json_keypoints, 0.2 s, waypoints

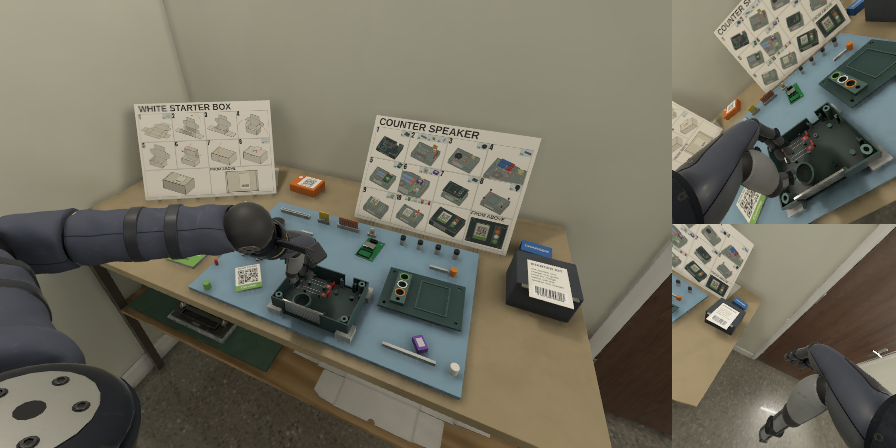R 500 -304 312, 0 0 -100, 100 0 0, 96, tips 15 -12 123, 21 106 124, 4 106 125, -13 107 122, -28 104 102. L 460 347 89, 0 0 -100, -99 -13 0, 20, tips 15 -29 124, 24 -64 125, 7 -64 125, -10 -40 66, -22 -39 60. Base. Head 33 37. Camera 123 47 560, 67 43 -60, 54 -84 0
{"right": {"points": [499.9, -304.4, 431.6, 441.9, -304.4, 311.6, 557.9, -304.4, 311.7], "thumb": [14.9, -12.0, 123.1], "index": [21.1, 105.6, 124.2], "middle": [3.9, 106.3, 125.3], "ring": [-12.5, 106.7, 121.6], "little": [-28.1, 104.3, 102.2]}, "left": {"points": [459.8, 346.7, 208.8, 439.8, 344.1, 88.8, 479.2, 349.4, 88.7], "thumb": [14.7, -29.4, 124.0], "index": [23.5, -63.7, 125.1], "middle": [6.5, -64.4, 125.1], "ring": [-9.9, -40.4, 65.7], "little": [-21.7, -39.3, 59.6]}, "base": [0.0, 0.0, 0.000], "head": [0.575, 0.645]}

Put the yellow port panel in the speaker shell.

{"right": {"points": [500.1, -304.5, 431.8, 442.1, -304.5, 311.8, 558.1, -304.5, 311.8]}, "left": {"points": [501.8, 367.9, 210.9, 482.2, 365.4, 90.9, 521.5, 370.7, 91.0], "thumb": [14.5, -29.3, 124.0], "index": [23.5, -63.9, 125.0], "middle": [6.5, -64.5, 125.1], "ring": [-9.9, -40.3, 64.9], "little": [-21.3, -39.3, 58.9]}, "head": [0.573, 0.645]}
